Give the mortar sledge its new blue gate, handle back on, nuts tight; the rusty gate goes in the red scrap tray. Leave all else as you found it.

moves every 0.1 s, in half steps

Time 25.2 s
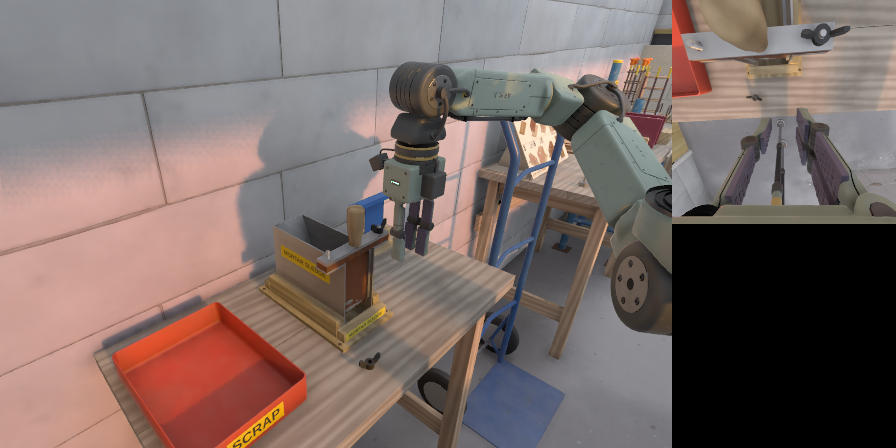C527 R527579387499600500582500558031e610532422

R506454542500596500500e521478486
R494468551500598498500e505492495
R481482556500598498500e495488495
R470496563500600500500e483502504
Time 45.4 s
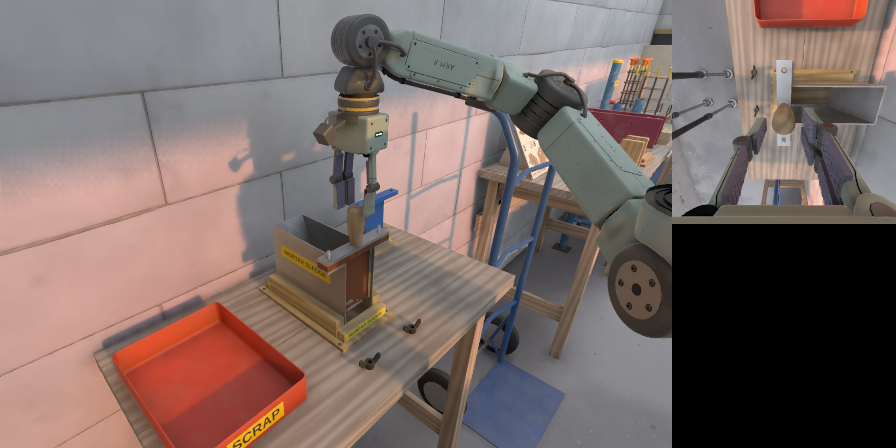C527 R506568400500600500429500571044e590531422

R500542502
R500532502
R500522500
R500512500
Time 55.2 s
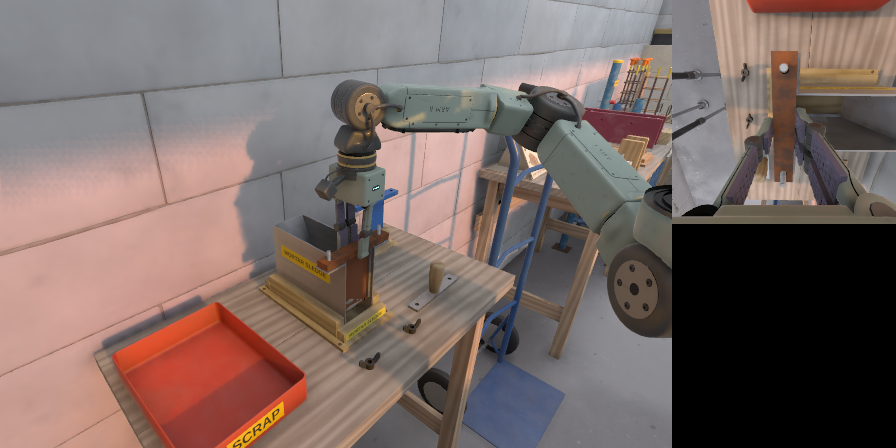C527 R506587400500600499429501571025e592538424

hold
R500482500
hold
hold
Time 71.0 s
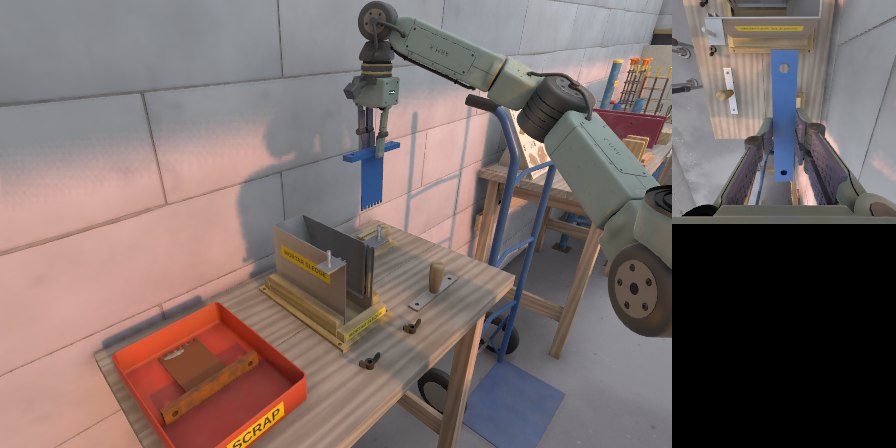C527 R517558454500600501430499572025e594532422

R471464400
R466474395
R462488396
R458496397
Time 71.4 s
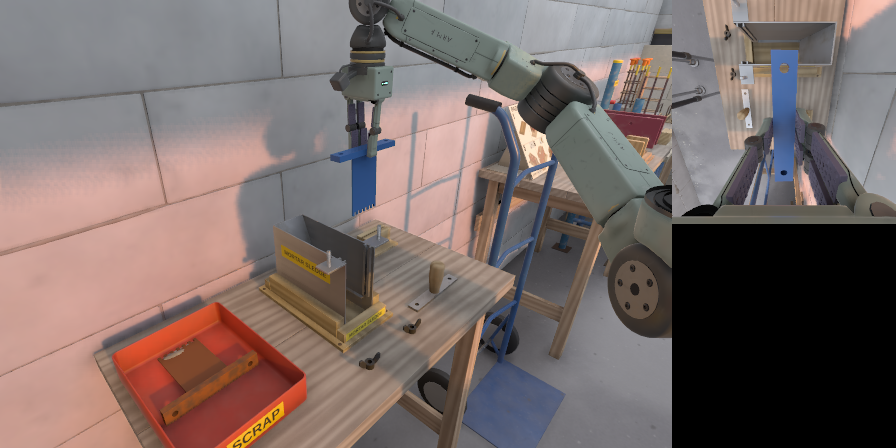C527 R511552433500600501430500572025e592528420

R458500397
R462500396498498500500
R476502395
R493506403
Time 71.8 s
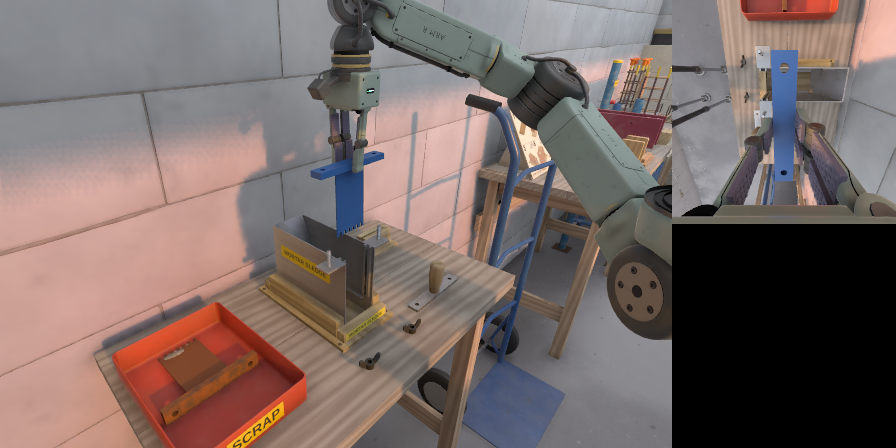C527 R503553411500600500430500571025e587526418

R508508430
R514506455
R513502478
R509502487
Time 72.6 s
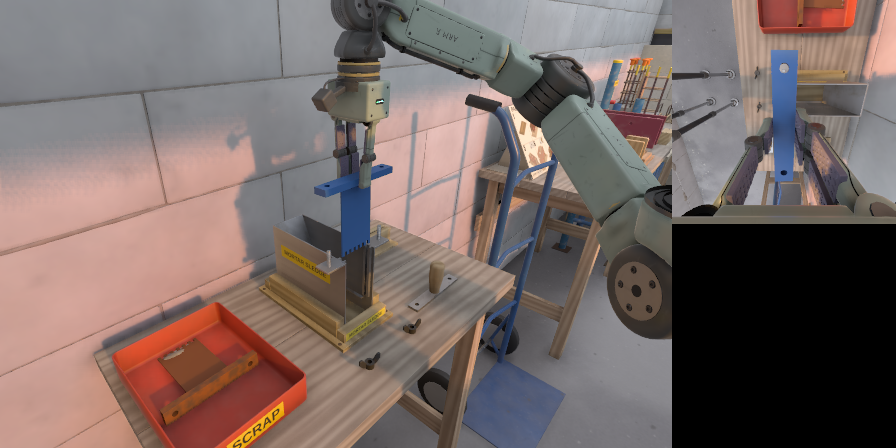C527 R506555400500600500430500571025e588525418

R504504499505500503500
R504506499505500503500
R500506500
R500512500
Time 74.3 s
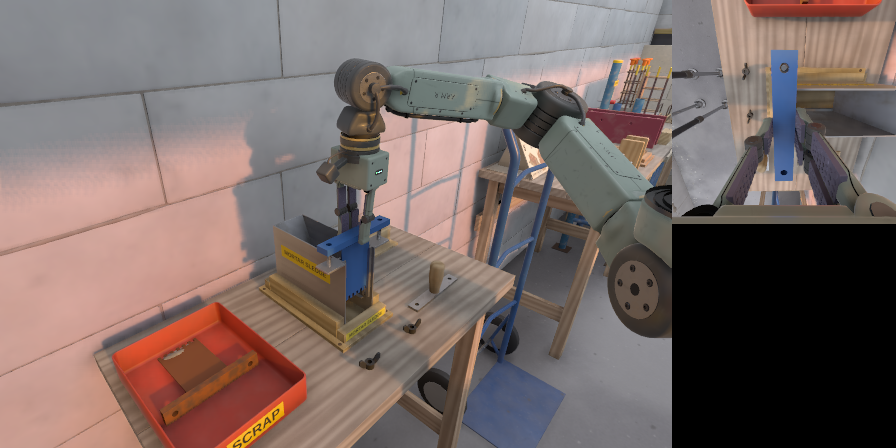C527 R506581400498600502430497571025e592536424

R500530500
R500536500
R500534500
R500522500
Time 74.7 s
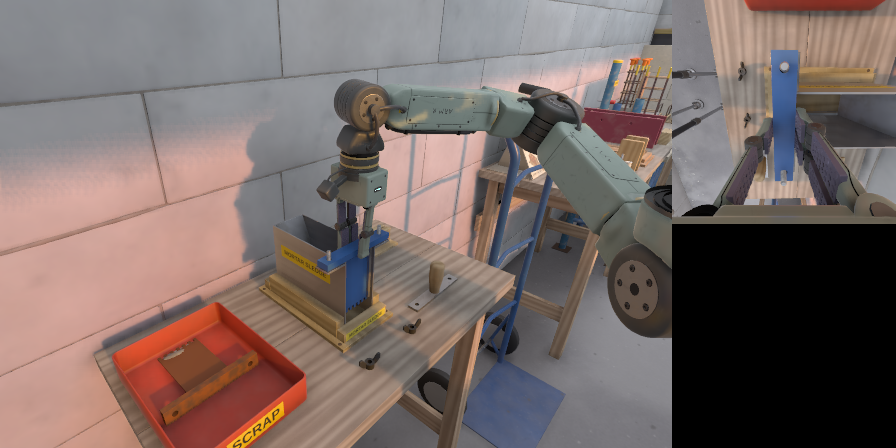C527 R506588400498600502430497571025e593539425

R500510500
hold
hold
R502506500500500500517
hold
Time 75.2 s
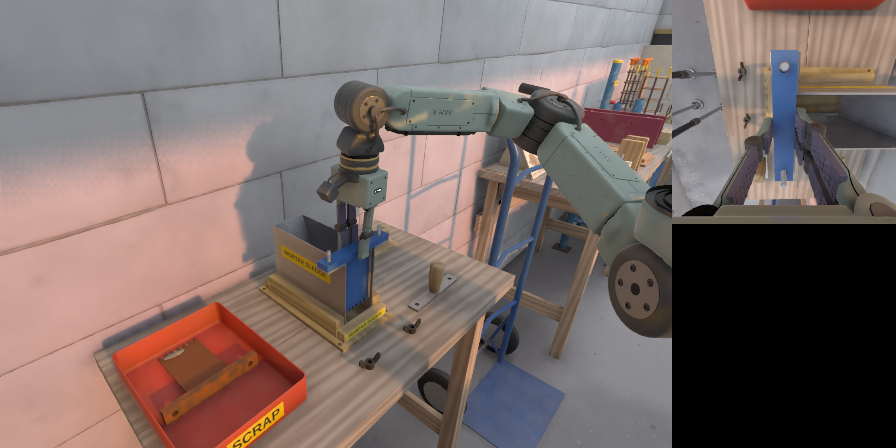C527 R506588400498600502430497571025e593539425

hold
R500502500
hold
hold
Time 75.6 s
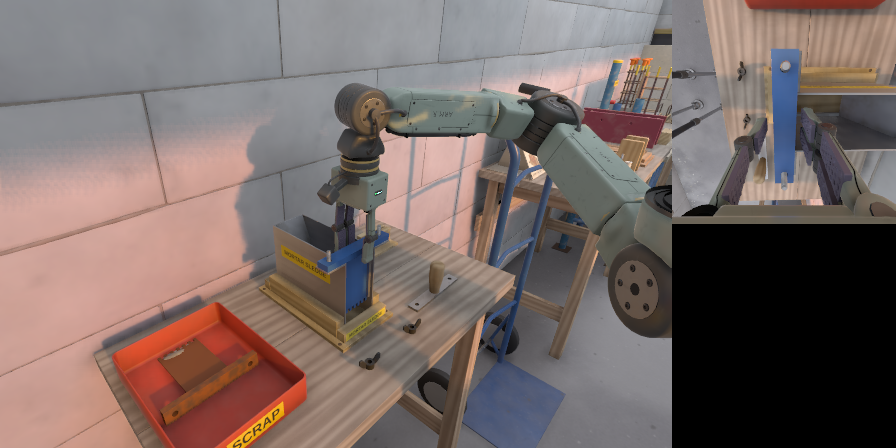C527 R506589400498600502430497571042e593540425

R500490500
R500474500
R507452504498500499500
R524432513495500497503
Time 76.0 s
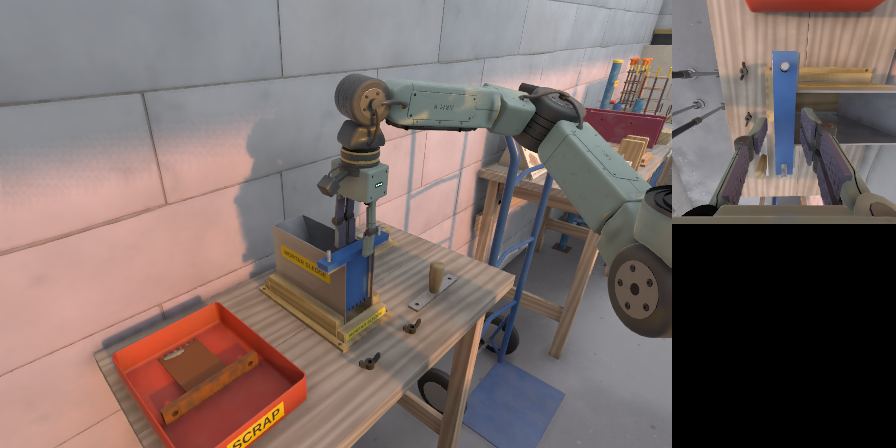C527 R507584400499600502430498571042e593538425

R549434525497500497503
R573462538
R588486546
R595492551
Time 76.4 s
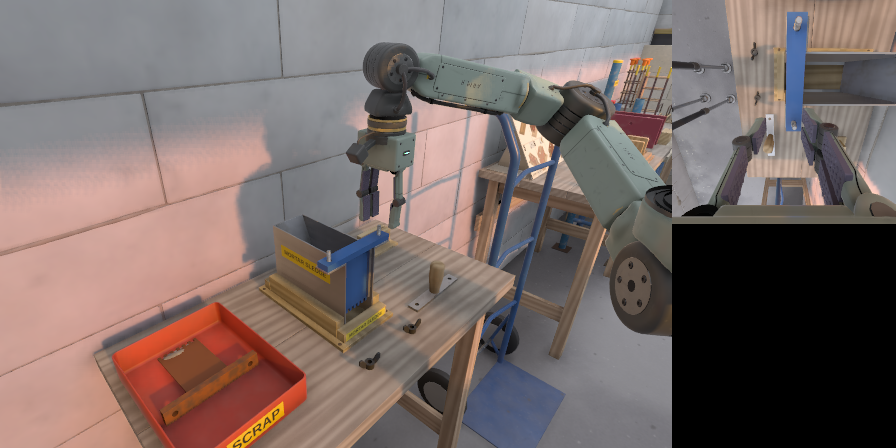C527 R520575407500600500430499571045e606536424

R594494549
R594496549e596508480
R588512546e594500473
R583538543e586516475
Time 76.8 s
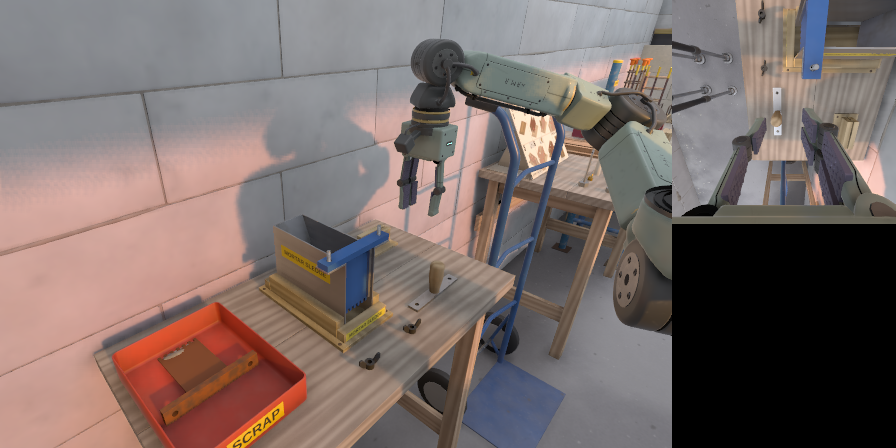C527 R540575417499600500430499571045e627539420

R564564534e568538485
R543586522e552532487
R526600514e540516486
R518602508e529524493
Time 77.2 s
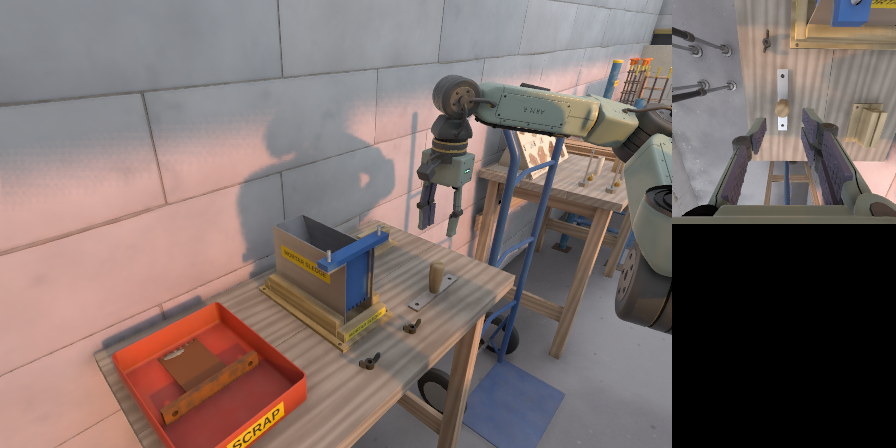C527 R550591423500600500430500571045e639545417

R514588507e520534499
R507558504e511526501
R502532501
R502516500500500500500
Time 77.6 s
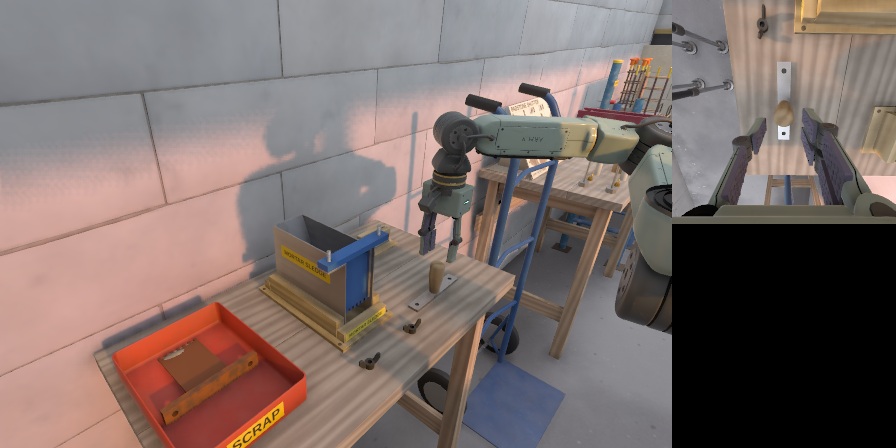C527 R552605424500600500430500571045e642550417

R502508501
R500504502
R500502500
hold
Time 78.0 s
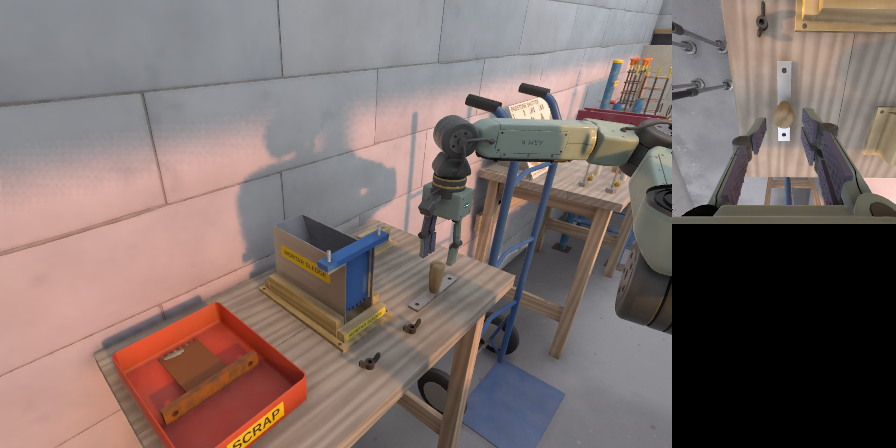C527 R552606424500600500430500571045e642551417

hold
hold
R499512502
R499524502
R498536500
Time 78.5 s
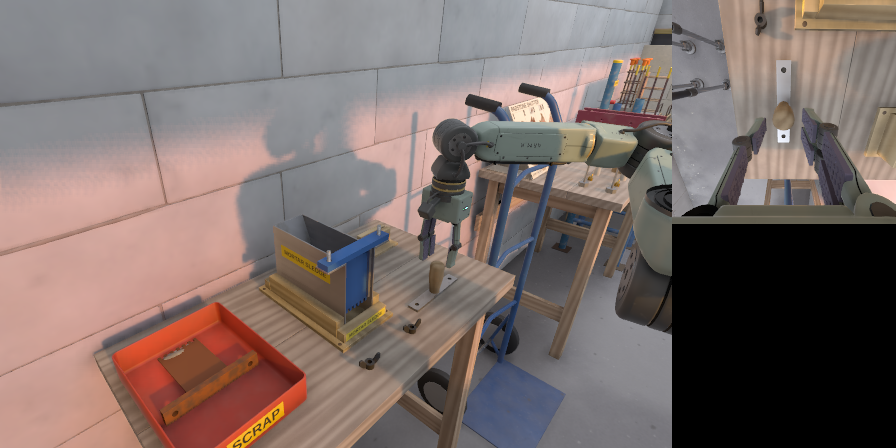C527 R552609424500600500430500571045e642552417

R500542500
R500540500
R500532500
R500522500
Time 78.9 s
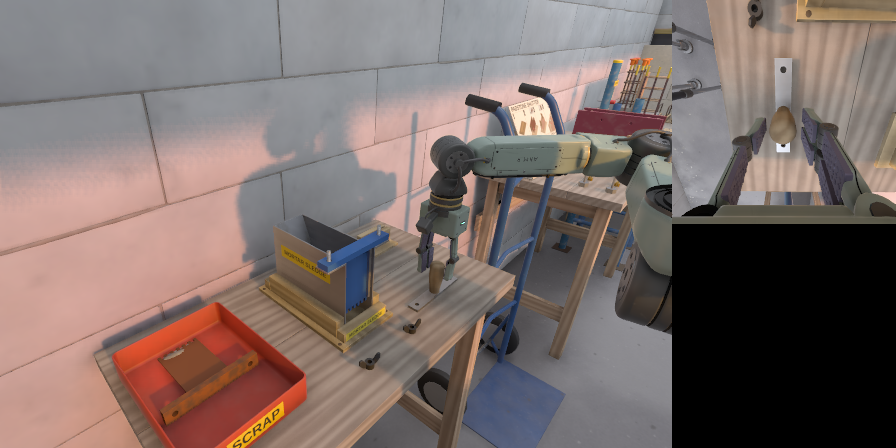C527 R552617424500600500430500571045e642555418

R500514500
hold
hold
R500498500500500500475
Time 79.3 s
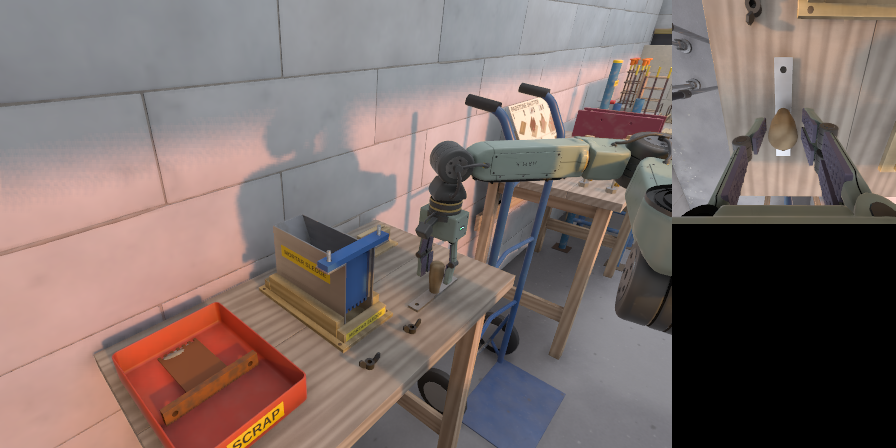C527 R552618424500600500430500571045e642556418

R500500500
hold
hold
hold
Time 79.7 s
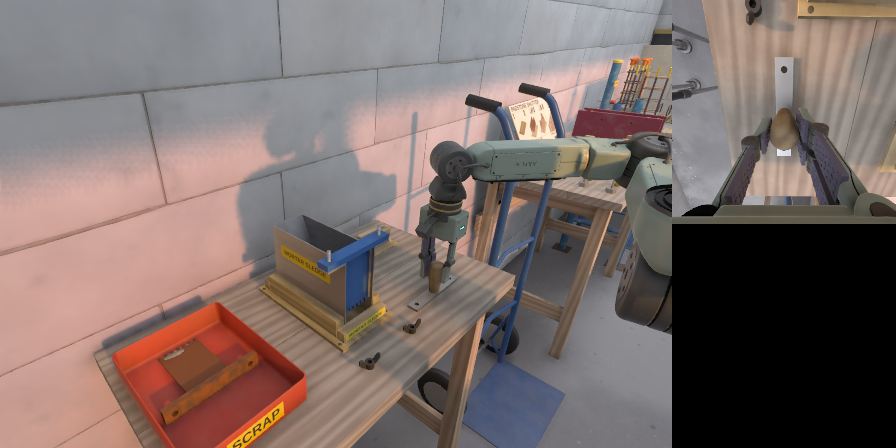C527 R552619424500600500430500571030e642556418

hold
hold
hold
hold
hold
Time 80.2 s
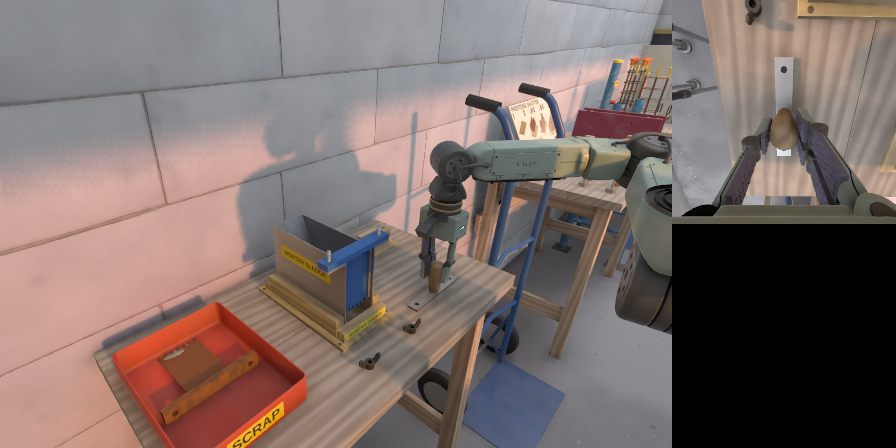C527 R552619424500600500430500571030e642556418

R500482500
R500462500
R498430499
R495408495
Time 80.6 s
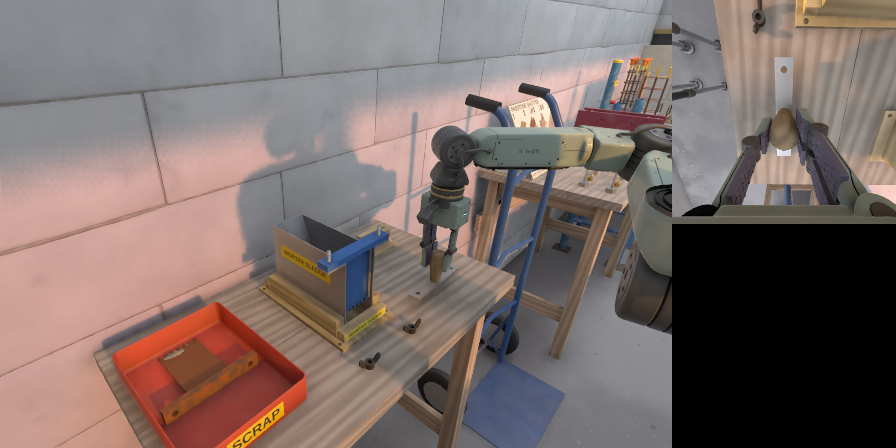C527 R552609424500600500430500571030e642553418

R489394490
R486396487
R484394483
R484398483
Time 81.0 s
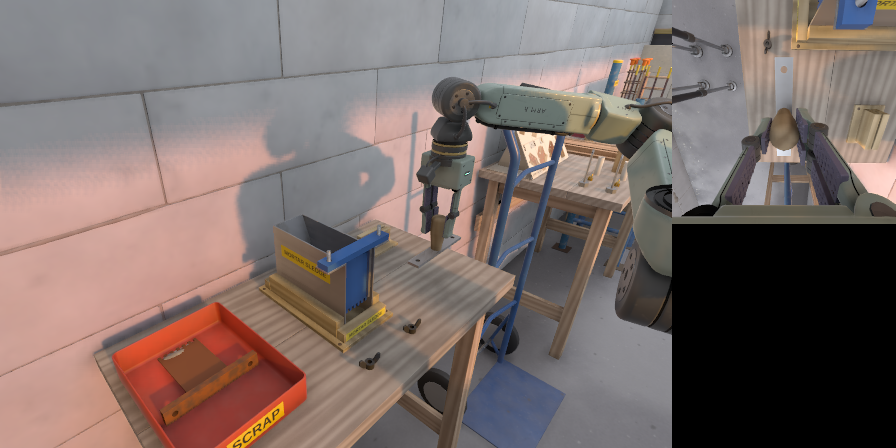C527 R549587421500600500430500571030e639542416

R482396484
R475398481
R459410475
R442426467
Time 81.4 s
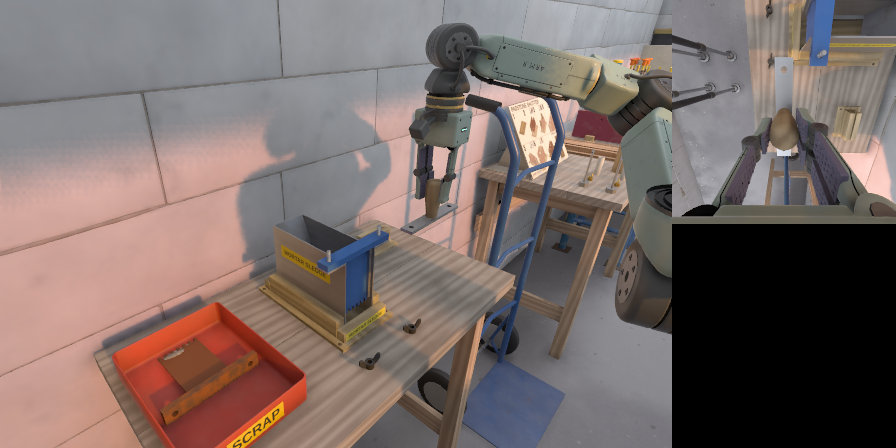C527 R542567416500600500430500571030e631531415

R424452461
R411472458e409480516
R405494457e401502524
R401502458
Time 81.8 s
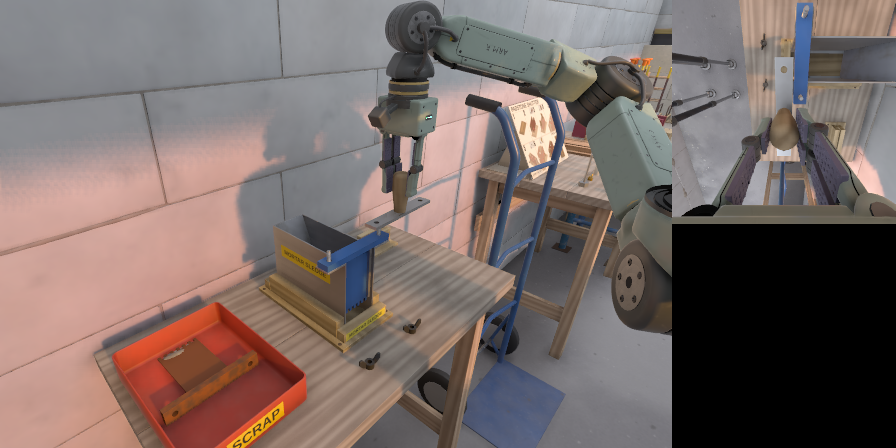C527 R524562408501600500430501571030e612526418

R403506458
R410506460e403514509
R433506469e425526512
R456508482
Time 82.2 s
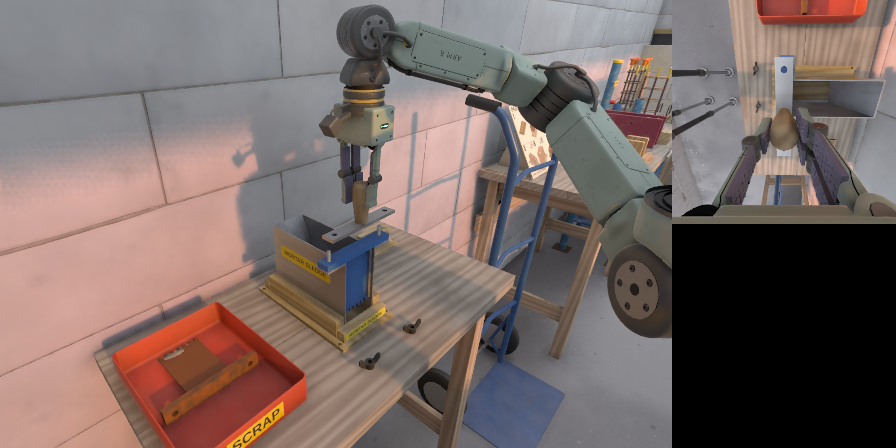C527 R507564400501600500430500571030e593528420

R482506492
R496506499
R500506502
hold
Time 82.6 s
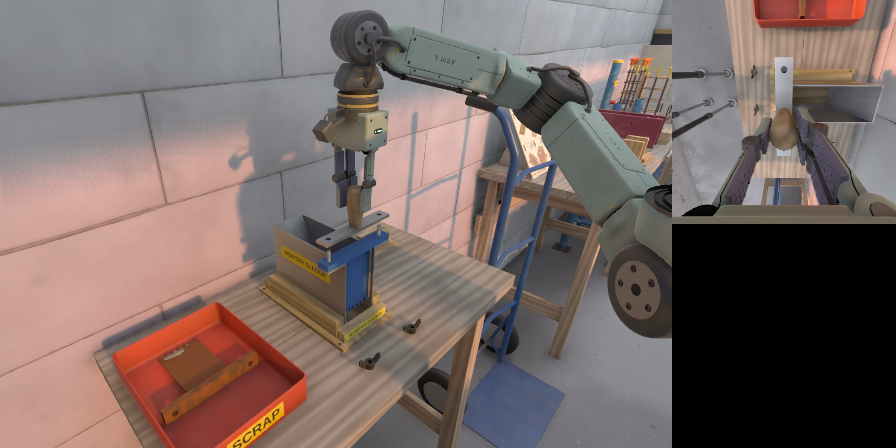C527 R506565400500600500430500571030e590529420

hold
hold
R501506498
R503512497
R501516498
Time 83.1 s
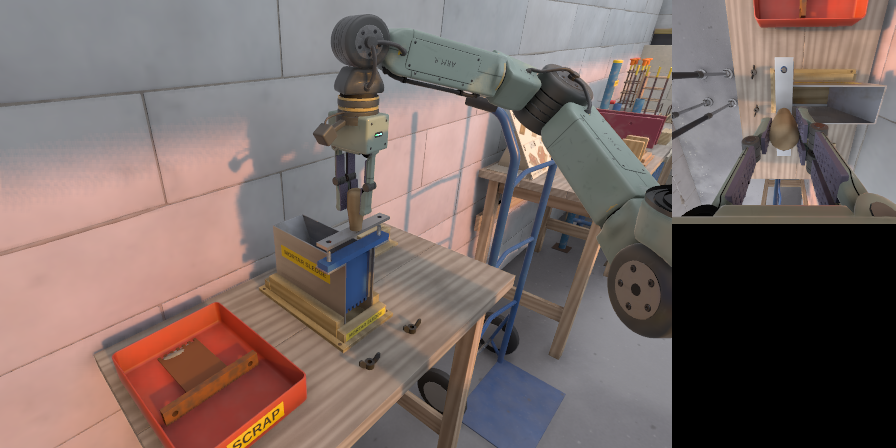C527 R506567400500600500430500571030e591529421

R502514500
R500512500
R500512500
R500516500
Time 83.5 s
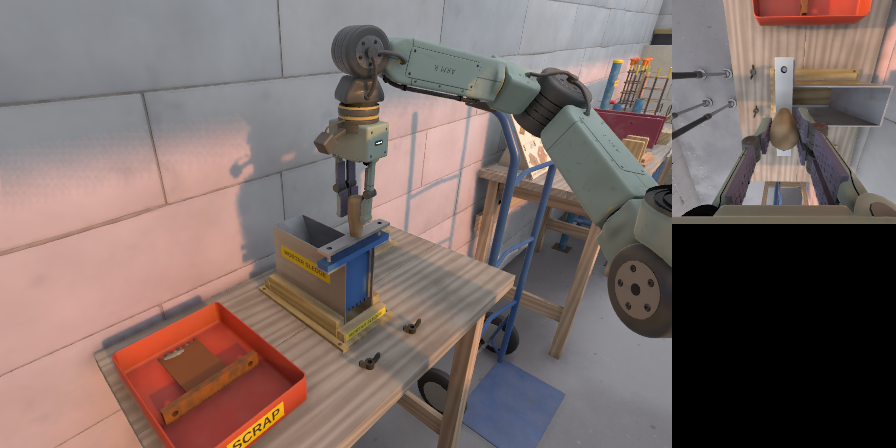C527 R506570400500600500430500571030e591531421

R500522500
R500522500
R500516500
R502508500
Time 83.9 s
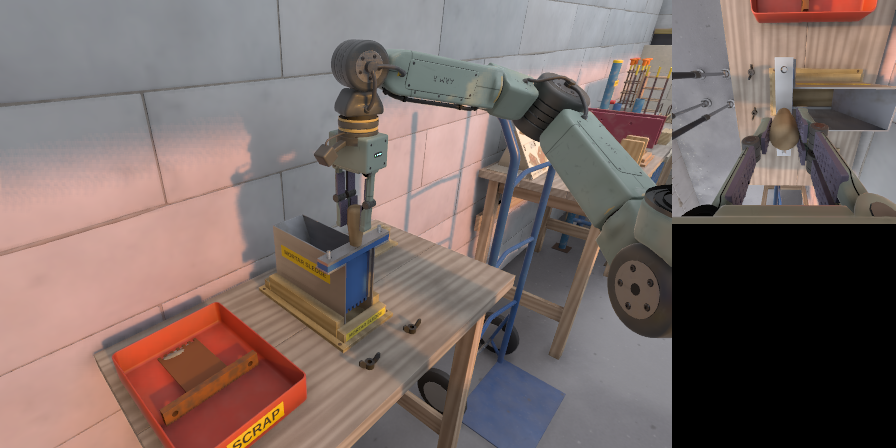C527 R506574400500600500430500571030e591532422

hold
hold
hold
R500504500500500500514
hold
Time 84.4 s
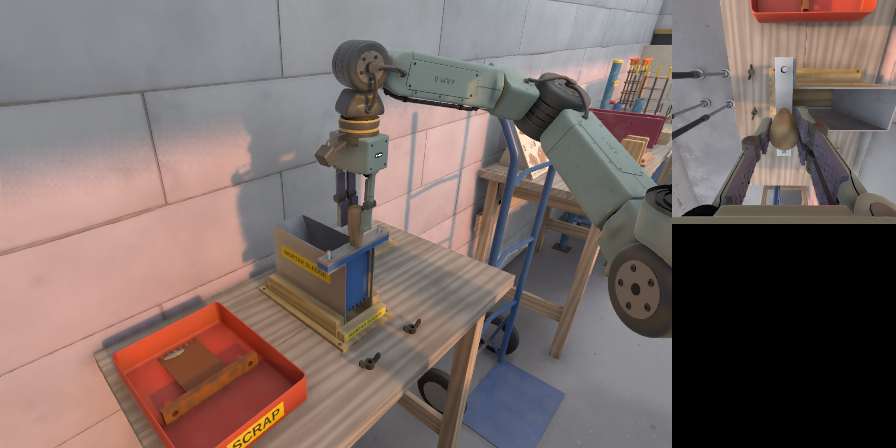C527 R506574399500600500430500571030e592532422

hold
hold
R500500500
hold
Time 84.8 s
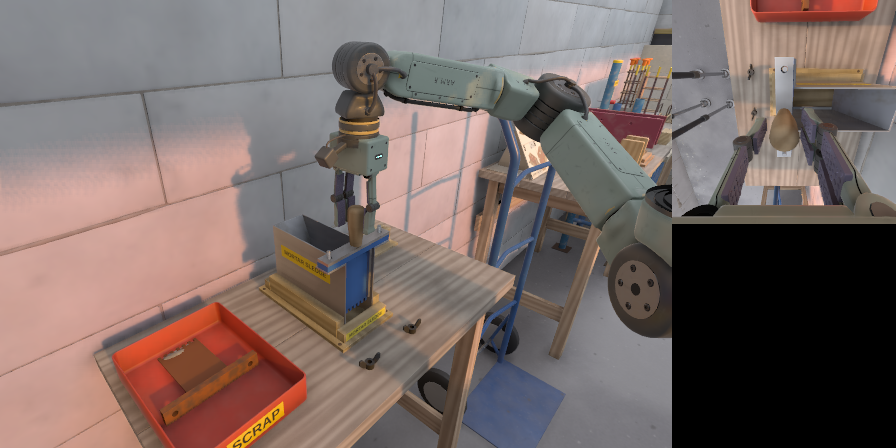C527 R506575399500600500430500571044e592533422

R500490500
R500472500
R503452489500502500500
R509436471500504500500
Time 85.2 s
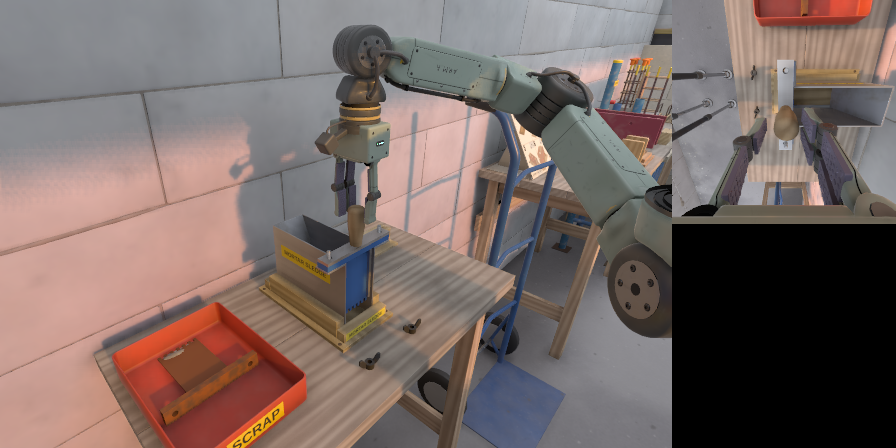C527 R507568398500600500430500572044e591530421

R517446444500508500500
R525474416500512498500e496482491
R528510403500516498500e490506502
R526540403498518500500e488508503
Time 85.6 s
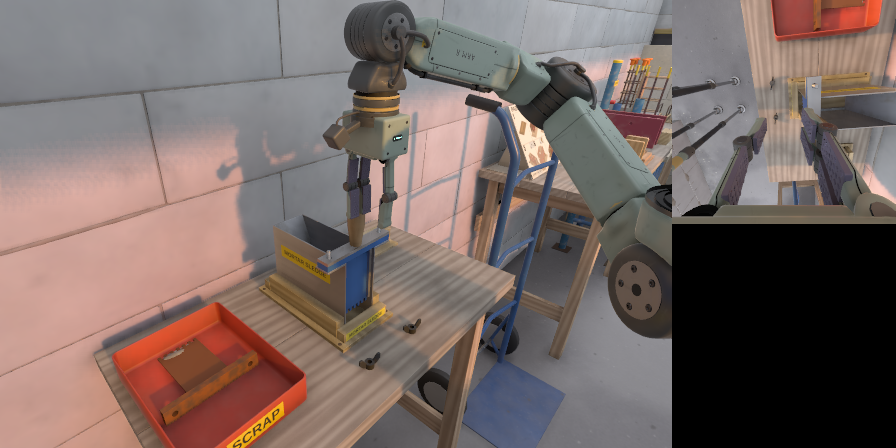C527 R511564381500600500437500578044e590526419

R517566426498520500486e484526512
R506590451498520500500e476548520
R496606474498516499500e477556522
R493612487500512498500
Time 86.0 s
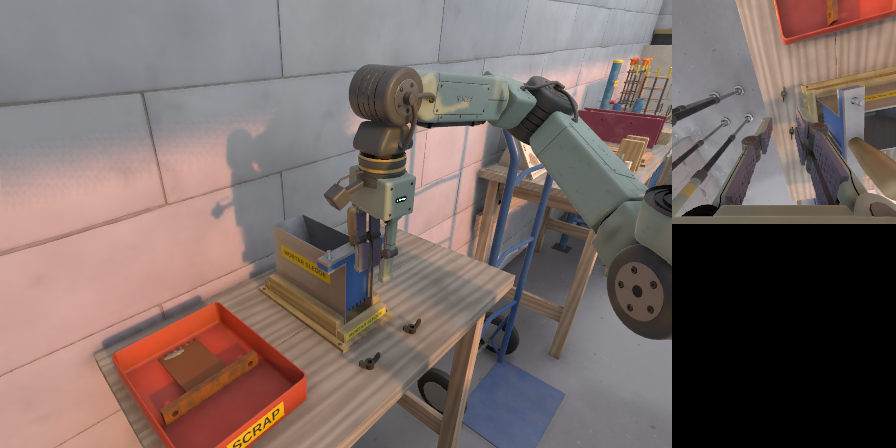C527 R512583372500600500447500585030e586534422

R494610493500508500500
R498612499
R500608500
R500608500
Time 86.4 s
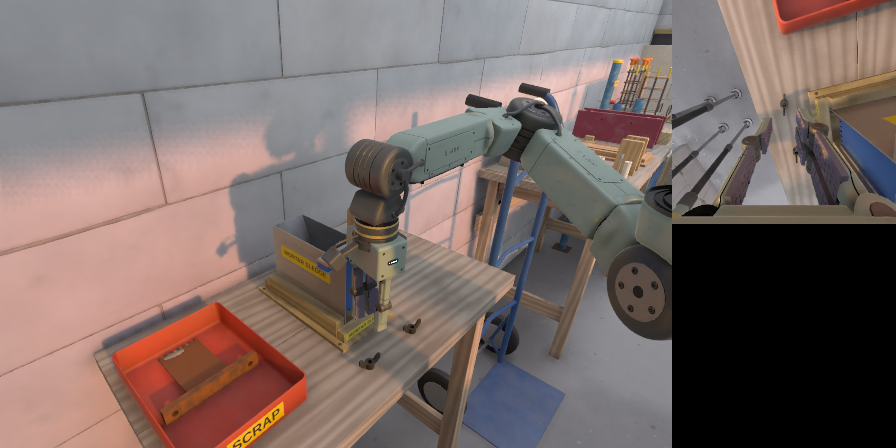C527 R512607371501600500450500586030e584542425

R500592500
R500564500
R500534500
R500516500
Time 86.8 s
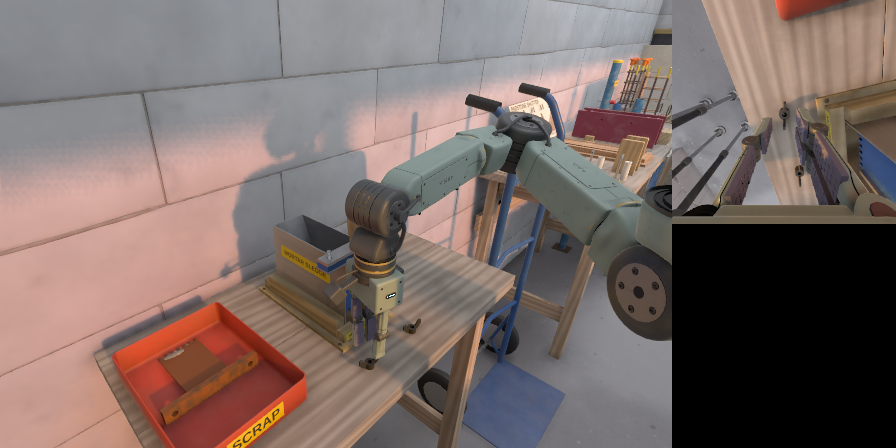C527 R512619371500600500450500586030e583549427

R500510500
hold
R500502500
hold
hold
